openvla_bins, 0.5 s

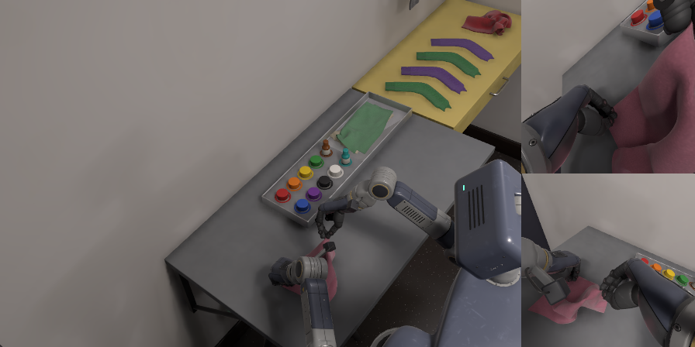R 187 171 1574, -12 88 46, -82 -36 45, 0, tips 15 44 123, 23 54 125, 5 54 124, -10 43 56, -22 42 51. L 87 316 1619, 14 65 74, 70 47 -54, 0, tips 14 -44 123, 24 -49 125, 6 -51 124, -10 -42 61, -21 -40 55. Base. Camera 2207, -11 -68 -72

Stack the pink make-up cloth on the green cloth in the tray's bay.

124 126 130 128 128 128 0 128 128 128 128 128 128 128 128 128 128 128 128 128 128 128 118 122 135 128 128 128 0 129 120 124 127 132 126 128 131 126 128 127 125 128 127 126 128 128 128
